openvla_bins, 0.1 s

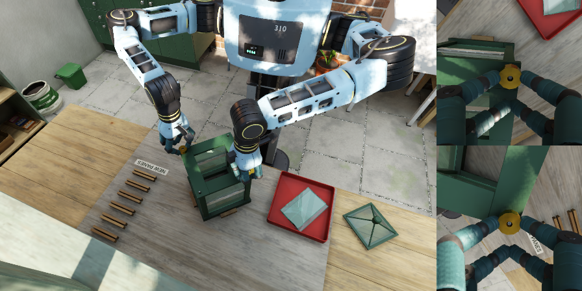R -123 -2 744, 5 59 81, -75 55 -36, 19, tips 19 -17 130, 19 18 131, -19 5 126, -19 -5 126. L 73 77 672, 5 59 80, 44 71 -55, 19, tips 19 18 130, 19 -17 130, -19 -4 126, -19 7 127. Camera 810, -5 -59 -80

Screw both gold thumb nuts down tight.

131 127 127 130 154 163 9 128 128 128 128 128 128 128 128 128 128 128 128 129 125 130 130 153 163 9 128 127 128 128 128 128 128 129 128 128 127 129
